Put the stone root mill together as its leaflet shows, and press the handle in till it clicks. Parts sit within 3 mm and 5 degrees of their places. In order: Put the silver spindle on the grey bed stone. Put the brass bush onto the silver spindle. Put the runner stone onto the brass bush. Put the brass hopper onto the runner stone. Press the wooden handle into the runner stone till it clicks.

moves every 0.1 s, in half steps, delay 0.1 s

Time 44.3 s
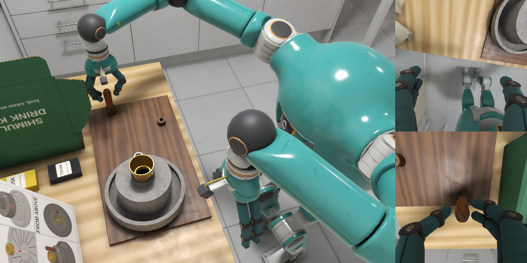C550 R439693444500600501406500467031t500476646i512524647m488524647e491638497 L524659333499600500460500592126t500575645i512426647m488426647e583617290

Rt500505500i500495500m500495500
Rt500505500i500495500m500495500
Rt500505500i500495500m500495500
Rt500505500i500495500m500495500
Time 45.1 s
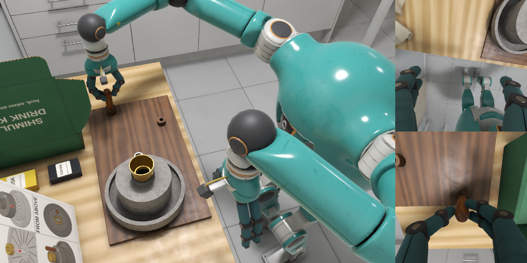C550 R439693444500600500406500467017t500482646i512514647m488518647e491638497 L524659333499600500460500592126t500575645i512426647m488426647e583617290

R500498500t500526487i500484492m500480492
R500488500t500526486i500482491m500479491
R500472500t500524488m500479491
R500454498500498500500
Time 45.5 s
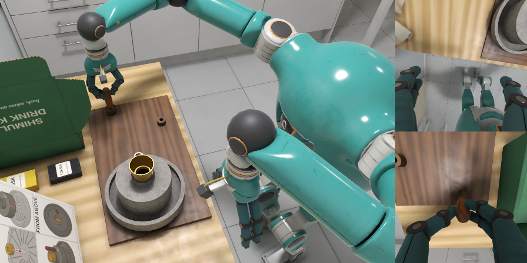C550 R439691444500600501406500467012t500486645i512513646m488517647e491637497 L524659333499600500460500592126t500575645i512426647m488426647e583617290

R503440492500496500500e504474490
R512430474500492500500
R524432453500486500500
R533448432500482500500
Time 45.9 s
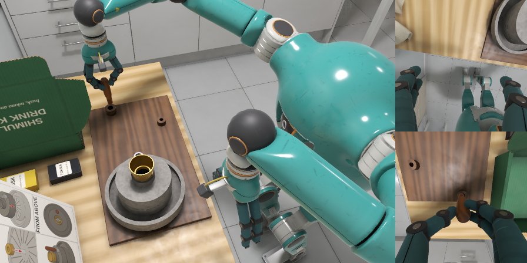C550 R441676439500600500408500461012t500486645i512513646m488517647e491631493 L524659333499600500460500592126t500575645i512426647m488426647e583617290

R537466421500482500500
R540474415500480500500
R543476412500478500500
R542478414500476500500e493482444
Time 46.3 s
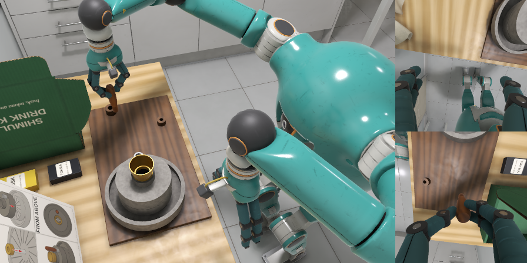C550 R450669421500600500415500447012t500486645i512513646m488517647e488629483 L524659333499600500460500592126t500575645i512426647m488426647e583617290

R542478414500476500500e496480441
R542476416498478500500e496482439
R542476414498478498500
R540478413500478500500
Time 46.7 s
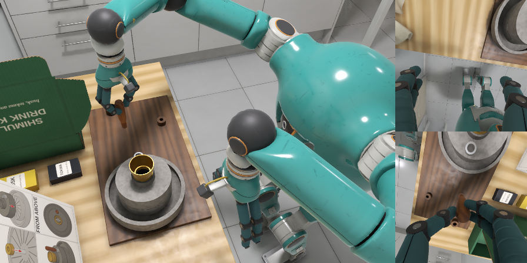C550 R460664402500600500426500433012t500486645i512513646m488517647e488625469 L524659333499600500460500592126t500575645i512426647m488426647e583617290

R540478413500480500500
R539478421498484500500
R533486434498488500500
R524500455500492500500
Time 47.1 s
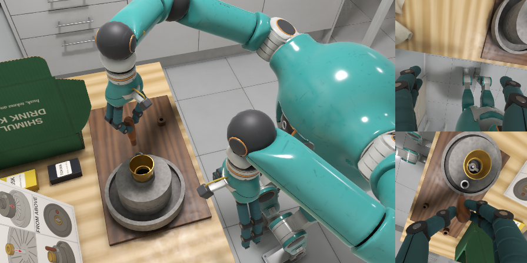C550 R467660386500600500434500425012t500486645i512513646m488517647e488623457 L524659333499600500460500592126t500575645i512426647m488426647e583617290

R512512476500496500500
R504512490
hold
hold
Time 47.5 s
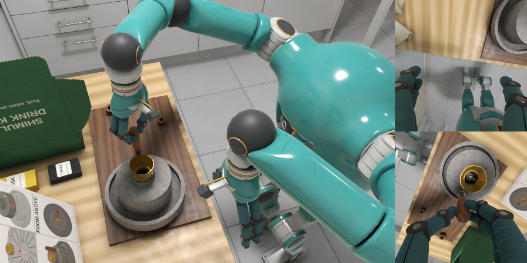C550 R470662381500600500436500423012t500486645i512513646m488517647e489623451 L524659333499600500460500592126t500575645i512426647m488426647e583617290

R502508502497500504500
R504514503497500508500
R504512503
R502510502
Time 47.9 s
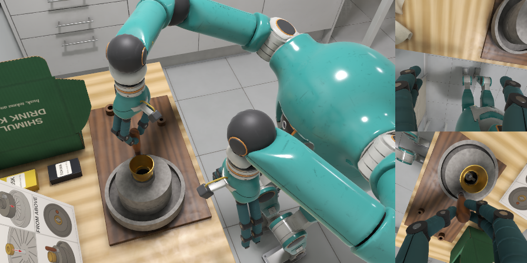C550 R470664382496600499436497423012t500486645i512513646m488517647e488624453 L524659333499600500460500592126t500575645i512426647m488426647e583617290

R500512500
R500516500e499500504
R500522500
R500526500
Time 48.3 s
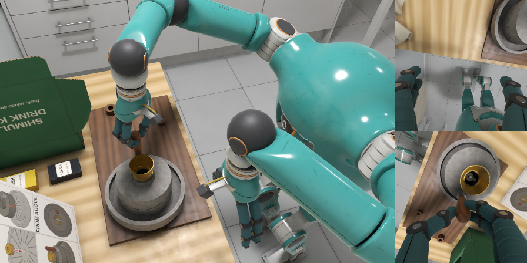C550 R471667382496600498436496423012t500486645i512513646m488516647e488624454 L524659333499600500460500592126t500575645i512426647m488426647e583617290

R500528500t500526486i500480491m500476489
R500522500t500529484i500478489m500473487
R498524500t500531482i500476488m500471486
R498524502
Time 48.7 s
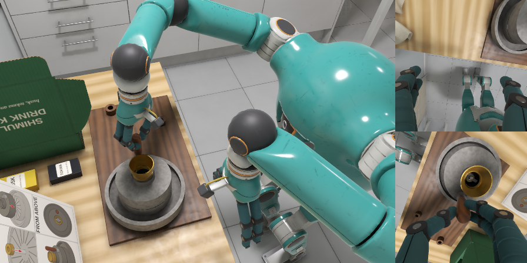C550 R471670382496600498436496423011t500486644i512513645m488516646e487626455 L524659333499600500460500592126t500575645i512426647m488426647e583617290

R498520500
hold
hold
R498514500
R498508500
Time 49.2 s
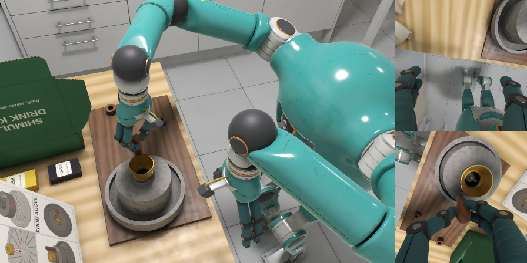C550 R471670382496600498436496423011t500486644i512513645m488516646e487626455 L524659333499600500460500592126t500575645i512426647m488426647e583617290

R498502500
R500498500
R500496500
R500496500t500529484i500477489m500473487
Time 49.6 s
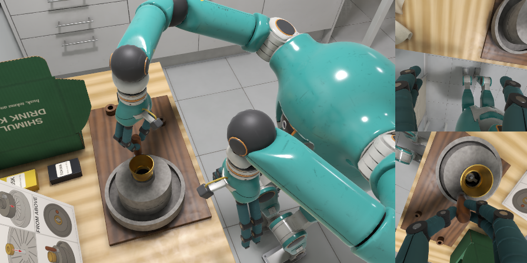C550 R471670382497600499436497423011t500486644i512513645m488516646e487626455 L524659333499600500460500592126t500575645i512426647m488426647e583617290

Rt500524489i500482492m500477490
Rt500525487i500480491m500476489
Rt500528484i500478489m500473487
Rt500532482i500476488m500471486
Rt500525487i500481491m500478490
R500496500t500509497i500493498m500492498
R500492500t500499500i500501500m500501500
R500482500t500498500i500502500m500502500
R500470500t500497499i500503499m500503499
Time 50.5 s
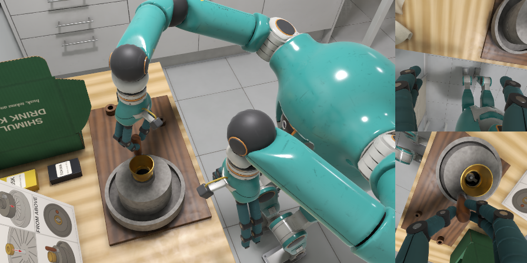C550 R470669382497600499436497423014t500485645i512514646m488518647e487625454 L524659333499600500460500592126t500575645i512426647m488426647e583617290

R502454500t500497499i500504499m500503499
R508444503t500488500i500513501m500511500
R531446509t500480501i500521501m500519500
R554456517t500477501i500524501m500521500
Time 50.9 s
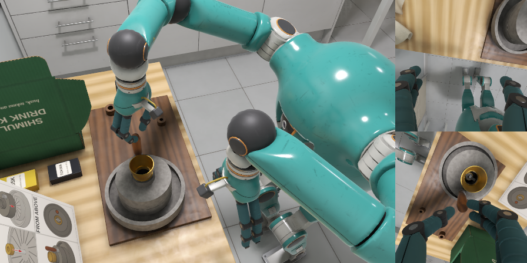C550 R472658382497600498436497423031t500476645i512522646m488525647e490620454 L524659333499600500460500592126t500575645i512426647m488426647e583617290

R562474520e510474526
R558488518
R542496513m500503500
R527500508500500500500
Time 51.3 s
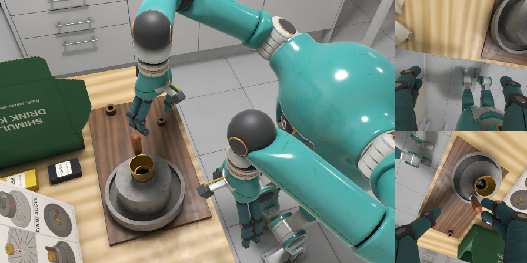C550 R483653386496600499436496423068t500457646i512542647m488542647e491616458 L524659333499600500460500592126t500575645i512426647m488426647e583617290

R513500504
hold
hold
hold
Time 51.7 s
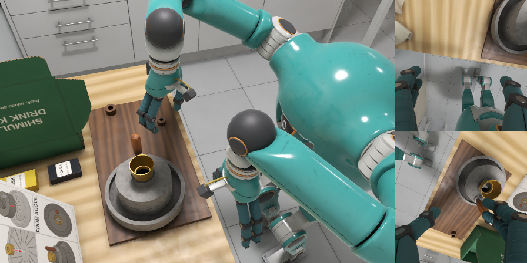C550 R487653387496600498436496423070t500456646i512543647m488543647e491616460 L524659333499600500460500592126t500575645i512426647m488426647e583617290

hold
hold
hold
hold
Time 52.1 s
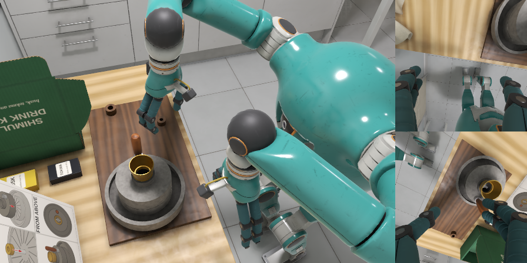C550 R487653387496600499436496423070t500456646i512543647m488543647e491616460 L524659333499600500460500592126t500575645i512426647m488426647e583617290

hold
hold
hold
hold
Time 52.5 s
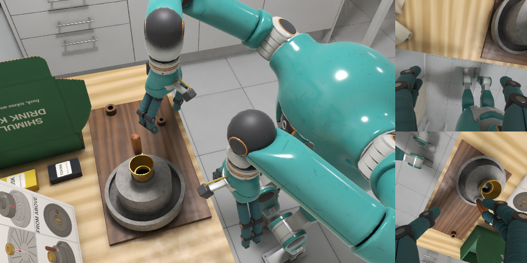C550 R487653387496600499436496423070t500456646i512543647m488543647e491616460 L524659333499600500460500592126t500575645i512426647m488426647e583617290

done
